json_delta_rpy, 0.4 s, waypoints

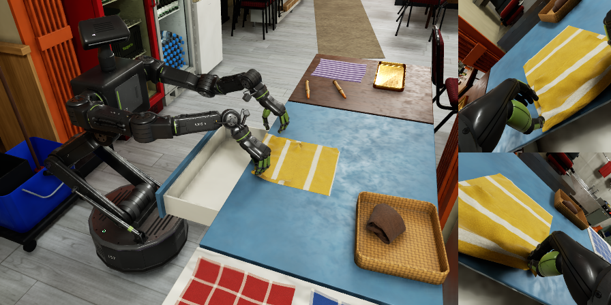R 723 -113 821, 1 0 -100, 100 -2 1, 0, tips 15 40 125, 22 51 126, 5 50 125, -12 47 122, -28 49 109. L 708 113 859, 0 1 -100, -100 0 0, 37, tips 15 -21 124, 21 -72 126, 4 -73 125, -13 -73 121, -27 -75 109. Base. Camera 1051 -1153 1661, -32 75 -58, 92 38 -3

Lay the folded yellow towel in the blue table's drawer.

{"right": {"position": {"x": 0.1, "y": -0.1, "z": -0.4}, "thumb": {"thumb_x": 6.3, "thumb_y": 43.5, "thumb_z": -27.0}, "index": {"index_x": -3.7, "index_y": -26.7, "index_z": -14.3}, "middle": {"middle_x": 0.2, "middle_y": -12.1, "middle_z": -7.0}, "ring": {"ring_x": 0.0, "ring_y": -0.1, "ring_z": 0.0}, "little": {"little_x": 0.2, "little_y": 0.8, "little_z": 0.0}}, "left": {"position": {"x": -18.1, "y": -1.9, "z": -24.4}, "rotation": {"roll": -0.3, "pitch": -4.0, "yaw": 0.4}, "grip": 0.32, "thumb": {"thumb_x": -0.1, "thumb_y": -0.9, "thumb_z": -0.4}, "index": {"index_x": -0.2, "index_y": 0.5, "index_z": -0.5}, "middle": {"middle_x": 0.0, "middle_y": 2.4, "middle_z": -0.2}, "ring": {"ring_x": 0.0, "ring_y": 0.9, "ring_z": 0.0}, "little": {"little_x": -0.6, "little_y": 0.3, "little_z": -0.4}}, "base": {"forward": 0.1, "left": 0.0, "turn_left": 0.0}}
